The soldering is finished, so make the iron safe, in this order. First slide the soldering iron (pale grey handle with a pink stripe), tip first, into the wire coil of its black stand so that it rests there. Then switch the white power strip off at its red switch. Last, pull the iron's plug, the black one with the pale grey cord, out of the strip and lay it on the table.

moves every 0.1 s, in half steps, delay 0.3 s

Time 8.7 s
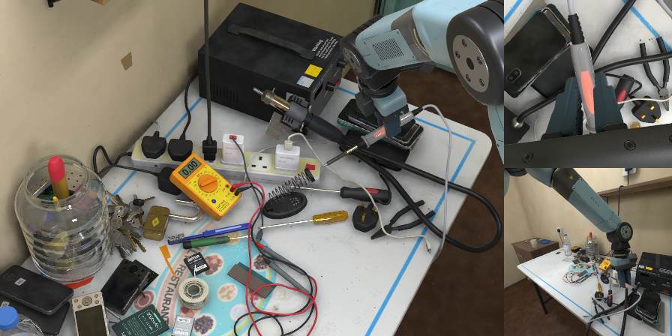C548 R573780525528595513542500409017e580653435

hold
R482504492
R463512482
R451520477
R448520476
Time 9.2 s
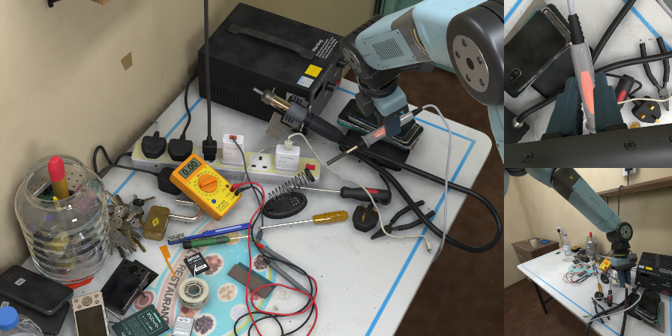C548 R573780525528595513542500409017e580653435

R445520475
R447518475
R454518480
R463514484
R470510487
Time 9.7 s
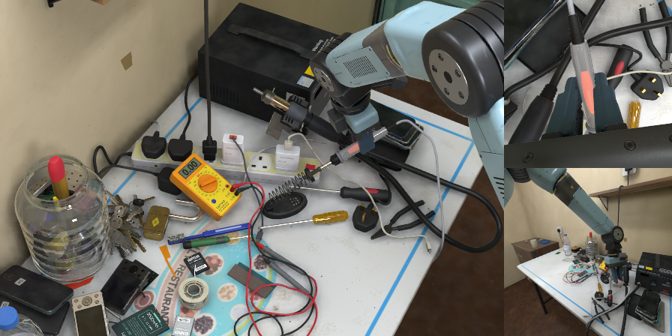C548 R560786519528595513542500409017e573656433

R475506489
R479506491
R481504490
R487502493
hold
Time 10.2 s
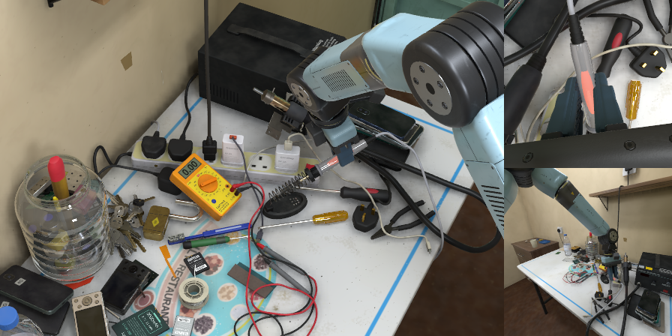C548 R551790515528595513542500409017e568659432

hold
hold
hold
hold
R501498502500500500517
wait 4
